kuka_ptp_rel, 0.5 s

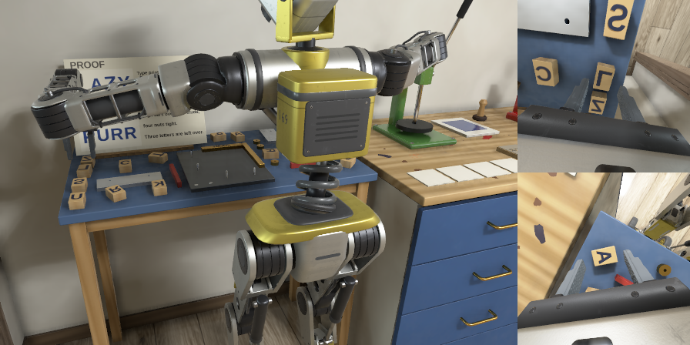R joints 103 60 -118 137 -86 91 -147, 242 -256 71, -25 -23 -94, -67 74 0, 66. L joints 31 75 -27 86 77 -94 -3, 397 513 63, 0 0 -100, 10 100 0, 50. Torso joints 426. Base. Camera -779 378 490, 87 -29 -41, -32 -95 1

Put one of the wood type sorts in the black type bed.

L: PTP_REL {A1 -3.21, A2 -1.22, A3 -1.13, A4 -1.14, A5 -1.17, A6 4.51, A7 -0.28}
